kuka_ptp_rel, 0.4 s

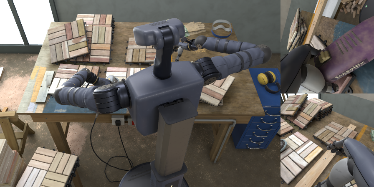R joints 14 88 -28 128 68 -35 60, 450 -271 292, 2 50 -87, 100 -5 0, 94, tips 15 -8 124, 21 101 125, 4 101 125, -12 102 122, -28 101 104. L joints 55 34 -83 65 115 -59 -125, 527 131 52, 28 -24 -93, 63 77 -1, 45, tips 15 -10 126, 20 -71 125, 4 -68 127, -13 -75 123, -28 -99 105. Torso joints 828. Base. Camera -650 366 1380, 62 -24 -75, -36 -93 1

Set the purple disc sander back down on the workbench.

R: PTP_REL {A1 -0.01, A2 0.05, A3 -0.02, A4 -0.03, A5 0.07, A6 0.07, A7 -0.05}
R: GRIP(94.3)
L: PTP_REL {A1 0.02, A2 -0.01, A3 -0.02, A4 0.02, A5 -0.02, A6 0.01, A7 0.05}
L: GRIP(56.2)
L: SET_thumb({thumb_x 0.7, thumb_y 14.4, thumb_z -0.2})
L: SET_index({index_x -0.2, index_y -14.9, index_z 0.2})
L: SET_middle({middle_x -0.1, middle_y -10.8, middle_z 0.8})
L: SET_ring({ring_x 0.2, ring_y -12.3, ring_z -0.1})
L: SET_little({little_x -0.1, little_y -4.5, little_z -2.6})
